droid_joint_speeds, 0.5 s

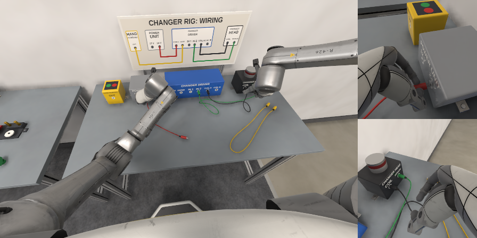R joints 85 81 -102 111 -130 67 -20, 609 -422 147, 51 20 -84, 12 -98 -15, 10, tips 17 32 122, 18 70 123, 7 47 80, -11 44 71. L joints 39 1 -31 76 -13 -103 140, 728 94 47, 51 -20 -84, 3 -97 25, 1, tips 18 -38 122, 19 -61 123, 7 -49 67, -11 -47 60. Torso joints 757. Base. Head -7 53. Camera 130 -11 627, 60 -7 -80, -12 -99 0

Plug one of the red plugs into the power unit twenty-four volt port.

[0.00, 0.00, 0.00, -0.01, 0.00, 0.00, 0.00, 0.90, 0.000, 0.000, 0.000, 0.000, 0.000, 0.000, 0.000, 0.000, 0.000, 0.000, 0.000, 0.000, 0.03, -0.01, 0.01, -0.06, 0.01, 0.03, 0.00, 1.00, 0.001, -0.016, -0.009, 0.003, 0.013, -0.011, 0.000, 0.000, 0.000, 0.000, 0.000, 0.000, 0.000, 0.000, 0.000, 0.000, 0.00, 0.00]
